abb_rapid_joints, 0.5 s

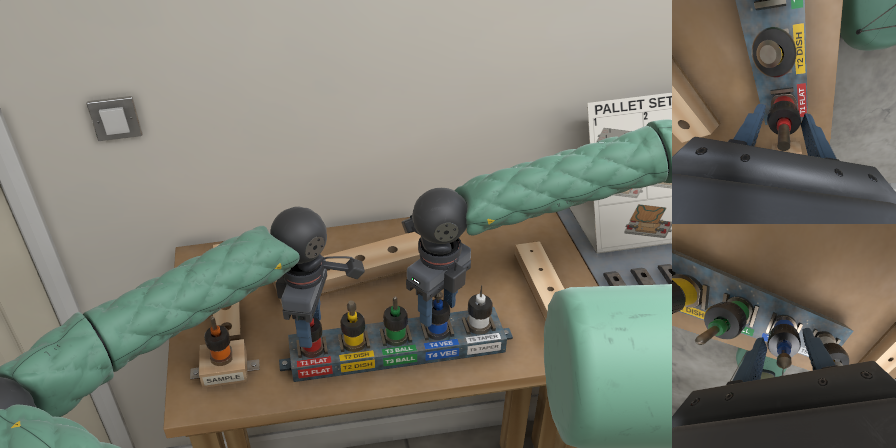R joints 99 38 -106 117 -88 78 -127, 670 -79 92, 1 0 -100, 41 -91 0, 51. L joints 87 44 -91 112 -94 88 127, 714 140 90, 0 0 -100, -85 53 0, 52. Torso joints 616. Base. Camera -167 324 1041, 75 -21 -63, -32 -95 -7
T_ROB_R: MoveAbsJ [99.5,38.1,-105.7,116.6,-88.5,77.6,-126.8], vmax, fine, tool0;
T_ROB_R: g_MoveTo 51.4;
T_ROB_L: MoveAbsJ [87.0,43.8,-90.7,112.3,-93.8,88.1,126.9], vmax, fine, tool0;
T_ROB_L: g_MoveTo 51.6;
Set_torso [616.2];
Set_base [0.0,0.0,0.0];

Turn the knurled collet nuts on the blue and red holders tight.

T_ROB_R: MoveAbsJ [99.0,38.1,-105.1,116.5,-88.5,78.1,-161.0], vmax, fine, tool0;
T_ROB_L: MoveAbsJ [86.5,43.9,-90.0,112.3,-93.9,88.6,165.7], vmax, fine, tool0;
